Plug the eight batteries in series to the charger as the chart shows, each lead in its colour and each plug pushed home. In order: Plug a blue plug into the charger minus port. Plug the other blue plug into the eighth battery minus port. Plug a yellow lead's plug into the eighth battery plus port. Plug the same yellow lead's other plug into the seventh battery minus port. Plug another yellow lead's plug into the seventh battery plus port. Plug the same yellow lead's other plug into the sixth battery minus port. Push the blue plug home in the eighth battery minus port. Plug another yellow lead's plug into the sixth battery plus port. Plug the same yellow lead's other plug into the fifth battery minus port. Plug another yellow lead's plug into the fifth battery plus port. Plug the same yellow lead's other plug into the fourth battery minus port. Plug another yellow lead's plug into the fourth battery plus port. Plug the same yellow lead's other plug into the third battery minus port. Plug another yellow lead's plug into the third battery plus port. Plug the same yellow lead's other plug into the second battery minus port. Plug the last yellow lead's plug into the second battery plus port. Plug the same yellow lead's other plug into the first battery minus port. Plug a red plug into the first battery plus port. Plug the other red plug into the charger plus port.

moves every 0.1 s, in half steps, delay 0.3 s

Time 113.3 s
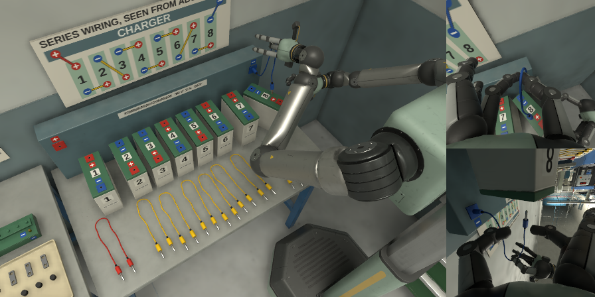C555 R573743500404500472528500404030t500475629i523603629m500523631r477603629e692693474 L552692503466545583593528523000t500506645i523423645m500495648r477423645e536707384

hold
hold
hold
hold
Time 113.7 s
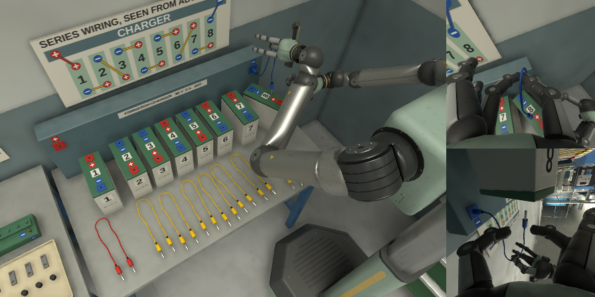C555 R573743500404500472528500404030t500475629i523603629m500523631r477603629e692693474 L552692503466545583593528523000t500506645i523423645m500495648r477423645e536707384

hold
hold
hold
hold
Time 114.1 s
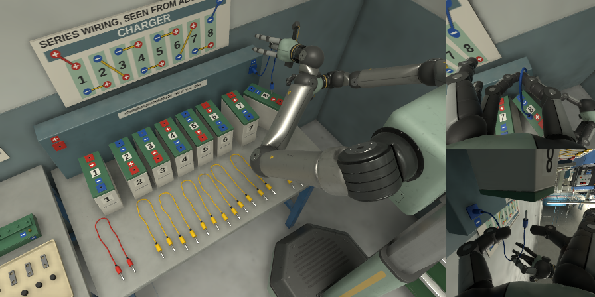C555 R573743500404500472528500404030t500475629i523603629m500523631r477603629e692693474 L552692503466545583593528523000t500506645i523423645m500495648r477423645e536707384

L504504501
L509508505
L509510508
L509510508
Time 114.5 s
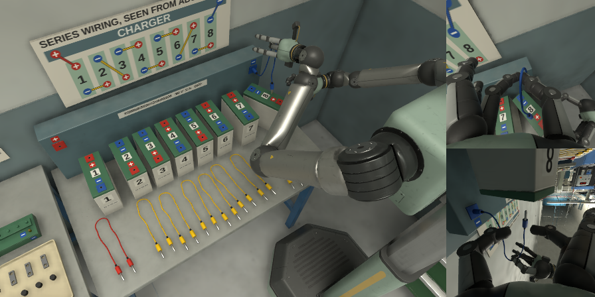C555 R573743500404500472528500404030t500475629i523603629m500523631r477603629e692693474 L552692503466545583593528523000t500506645i523423645m500495648r477423645e536707384

L510510507
L510510507
L507510504
L504510501e499498501
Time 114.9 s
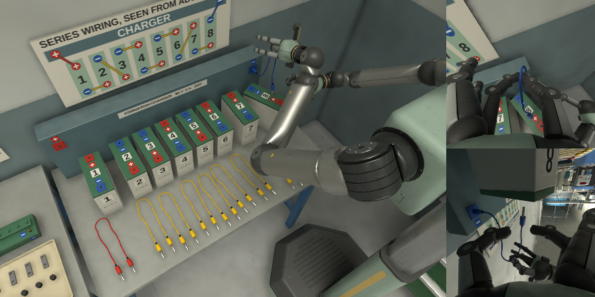C555 R573743500404500472528500404030t500475629i523603629m500523631r477603629e692693474 L554694505466545583593528523000t500506645i523423645m500495648r477423645e536707386

L501512499
L500510497
L501512496
L500510497
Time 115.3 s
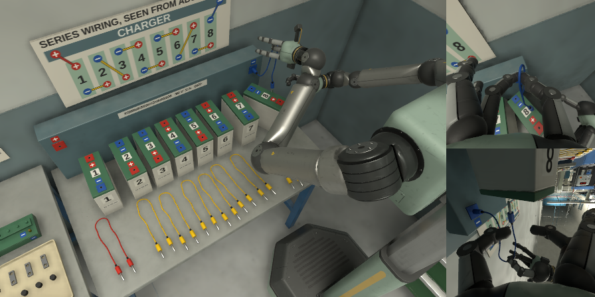C555 R573743500404500472528500404030t500475629i523603629m500523631r477603629e692693474 L556697507466544583593528523000t500506645i523423645m500495648r477423645e536706386

L500510497
L500510497
hold
hold
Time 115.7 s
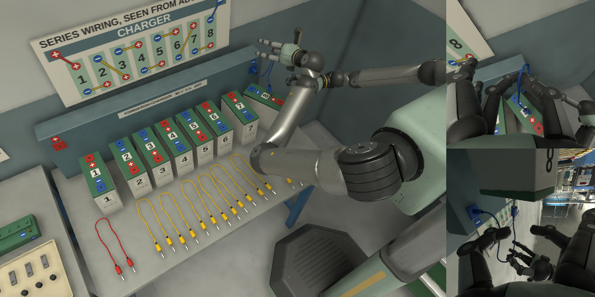C555 R573743500404500472528500404030t500475629i523603629m500523631r477603629e692693474 L556699507466544583593528523000t500506645i523423645m500495648r477423645e536706386

hold
hold
hold
hold
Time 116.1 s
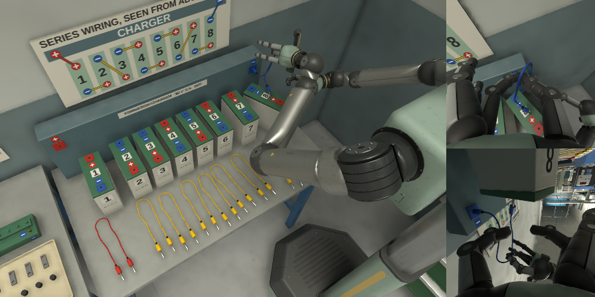C555 R573743500404500472528500404030t500475629i523603629m500523631r477603629e692693474 L556701507466545583593528523000t500506645i523423645m500495648r477423645e536707385

hold
R490494499497500492500t500501500m500499500
R477490501494500480500
R465486500490502469500
R459484500489504459500m500499500
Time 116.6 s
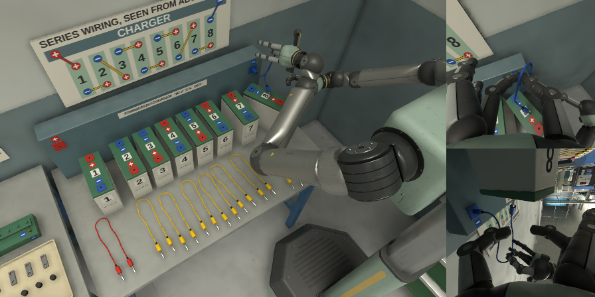C555 R573743500404500472528500404030t500475629i523603629m500523631r477603629e692693474 L556701507466544583593528523000t500506645i523423645m500495648r477423645e536707385

R459484500489504459500 L500498494
R462488497490504464500
R464494494493504475500
R466498493497502486500
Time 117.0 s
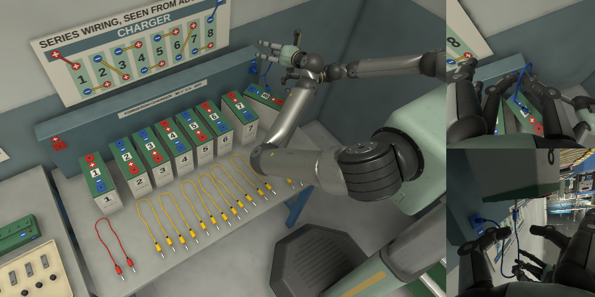C555 R567741500405518473525487404028t500476629i523603629m500522631r477603629e691685479 L556701507466544583593528523000t500506645i523423645m500495648r477423645e536707385

R467506491498502493500
R471506490
R483504492
hold
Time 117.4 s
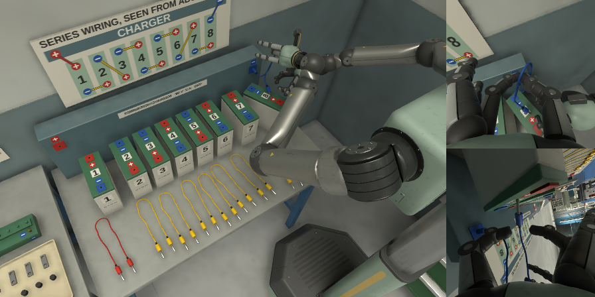C555 R559741500410534474519478404027t500476629i523603629m500522631r477603629e684679482 L556701507466544583593528523000t500506645i523423645m500495648r477423645e536707385

hold
hold
hold
R494502495501498496500
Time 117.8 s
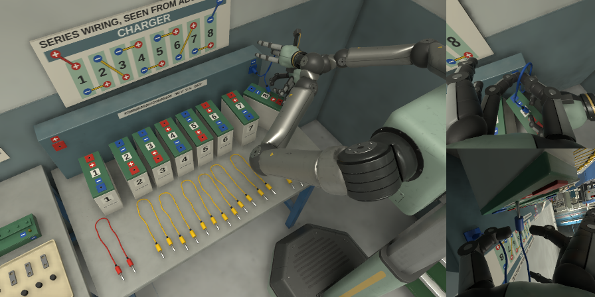C555 R555742499410535474518477404027t500476629i523603629m500522631r477603629e681680482 L556701507466544583593528523000t500506645i523423645m500495648r477423645e536707385

R487508493502496491500
R484508491502496491500
R487508493
R487504493500500497500
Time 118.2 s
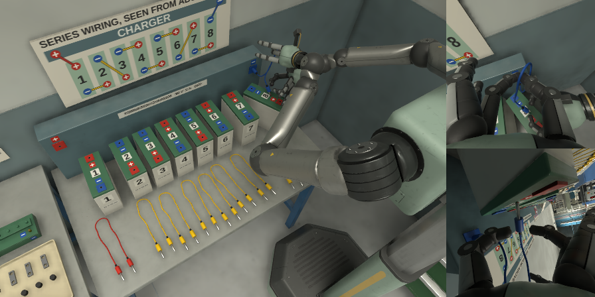C555 R553743499411538473519477405027t500476629i523603629m500522631r477603629e678679482 L556701507466544583593528523000t500506645i523423645m500495648r477423645e536707385

R490504493
R493500496
hold
hold
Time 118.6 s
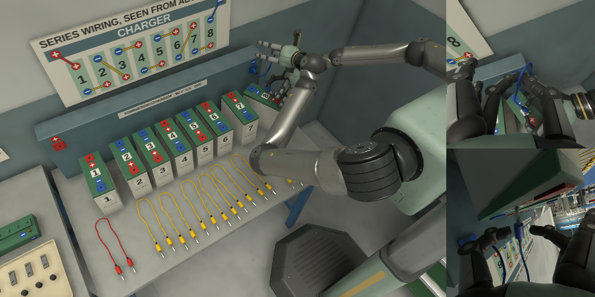C555 R551745498413540473519477405027t500476629i523603629m500522631r477603629e676679482 L556701507466544583593528523000t500506645i523423645m500495648r477423645e536707385

hold
hold
hold
R503498497
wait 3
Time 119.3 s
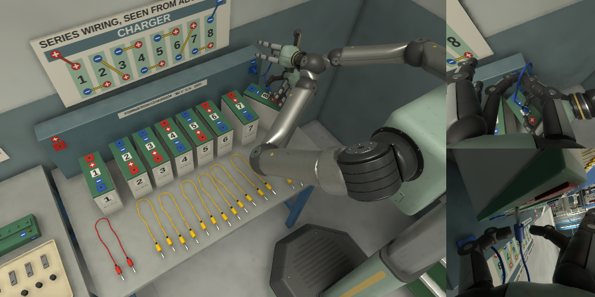C555 R550745498413540473519477405027t500476629i523603629m500522631r477603629e675679482 L556701507466544583593528523000t500506645i523423645m500495648r477423645e536707385

R498498496
Rt500501500m500498500
R497498497t500504500m500495500
Rm500495500
Rt500504500m500495500
Rt500504500m500495500
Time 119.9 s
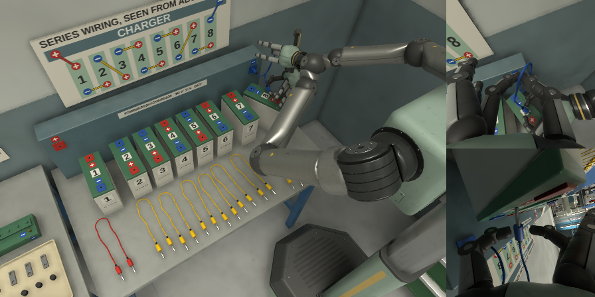C555 R550745498413540473519477405027t500476629i523603629m500521631r477603629e675679482 L556701507466544583593528523000t500506645i523423645m500495648r477423645e536707385

Rm500495500
Rt500503500m500495500
Rt500504500m500495500
Rt500501499m500497498r500499501
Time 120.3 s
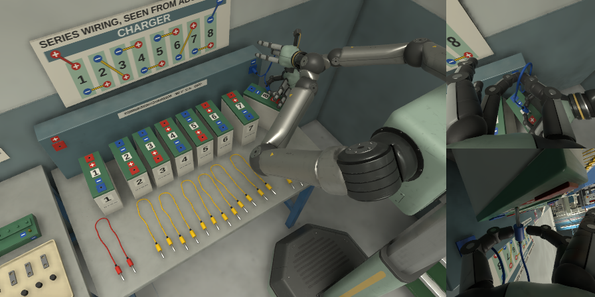C555 R550745498413540473519477405018t500480629i523603629m500516631r477603629e674679482 L556701507466544583593528523000t500506645i523423645m500495648r477423645e536707385

Rt500504497i500497502m500492495r500495504
Rt500507495i500494505m500487491r500494505
Rt500508494i500494505m500486491r500494505
Rt500509495i500494505m500486492r500494505
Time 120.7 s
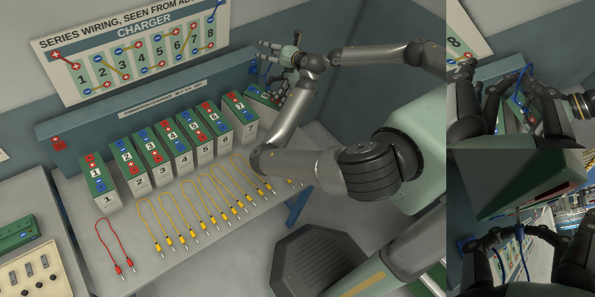C555 R550745498413540473519477405012t500482630i523603629m500512632r477603629e674679482 L556701507466544583593528523000t500506645i523423645m500495648r477423645e536707385

Ri500494505r500494505
Ri500493505r500493505
Ri500493505r500493504
Rr500493504
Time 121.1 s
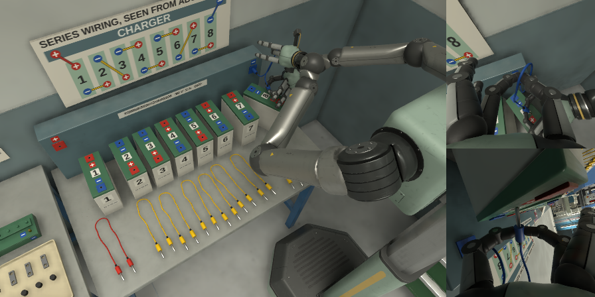C555 R550745498413540473519477405010t500483628i523597634m500511629r477596634e674679482 L556701507466544583593528523000t500506645i523423645m500495648r477423645e536707385

Ri500495503r500493504
Ri500497502r500493504
Rr500493504
Ri500498501
